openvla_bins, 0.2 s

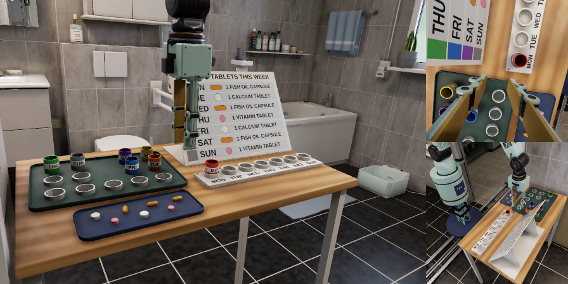R -76 -13 840, -5 95 29, 50 28 -82, 50. Camera 356, 6 -95 -30

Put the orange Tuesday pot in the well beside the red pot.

96 128 136 128 128 128 72
